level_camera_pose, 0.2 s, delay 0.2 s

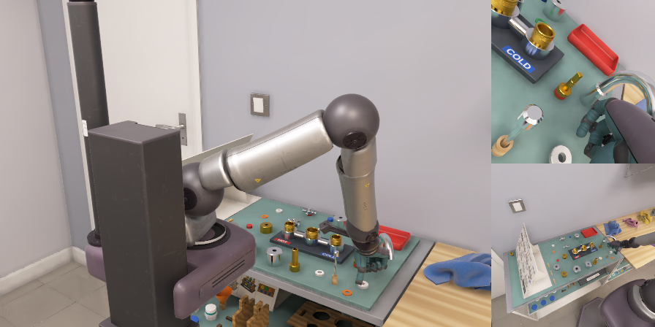R 314 686 1070, 0 100 -1, 51 1 86, 26, tips 16 19 107, 16 75 108, 6 44 74, -10 40 66, -21 39 60. Base. Camera 724, 0 32 95, 100 1 0
R578672518500600499551501586026t500500500i500500500m500500500r500500500l500500500 B500500500

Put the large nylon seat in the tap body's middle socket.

R578678518500600499551501586021t501505500i501495500r500500501
